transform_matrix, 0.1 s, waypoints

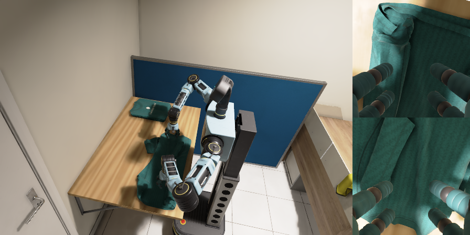R 340 -191 124, 0 0 -100, 98 22 0, 39, tips 18 -28 131, 19 27 131, -19 28 131, -19 -28 131. L 291 238 123, 0 -1 -100, 98 22 0, 40, tips 19 28 131, 19 -28 131, -19 -28 131, -19 28 131. Base. Camera 179 992 1259, 9 -78 -62, -98 -18 8
right matrix: -0.219 0.976 0.001 0.340 0.976 0.219 0.004 -0.191 0.003 0.002 -1.000 0.124; gripper: 0.039; thumb: 0.018 -0.028 0.131; index: 0.019 0.027 0.131; middle: -0.019 0.028 0.131; ring: -0.019 -0.028 0.131
left matrix: -0.219 0.976 0.003 0.291 0.976 0.219 -0.008 0.238 -0.008 0.001 -1.000 0.123; gripper: 0.040; thumb: 0.019 0.028 0.131; index: 0.019 -0.028 0.131; middle: -0.019 -0.028 0.131; ring: -0.019 0.028 0.131
base: 0.000 0.000 0.000

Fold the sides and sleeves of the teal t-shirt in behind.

right matrix: -0.080 0.997 0.001 0.304 0.997 0.080 0.004 -0.217 0.004 0.001 -1.000 0.122; gripper: 0.040; index: 0.019 0.028 0.131
left matrix: -0.080 0.997 -0.001 0.279 0.997 0.080 -0.002 0.268 -0.002 -0.002 -1.000 0.121; middle: -0.019 -0.029 0.131
